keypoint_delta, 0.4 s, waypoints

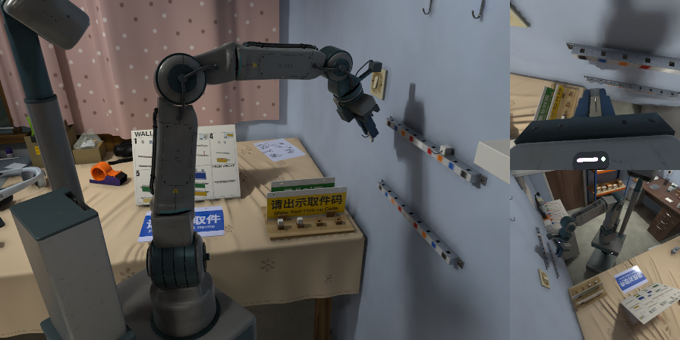R 293 334 915, 53 82 22, 39 0 -92, 17. Base. Camera 763, -1 43 90, 100 3 0

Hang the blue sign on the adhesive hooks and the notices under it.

R532441484520499453498499482 B500500500
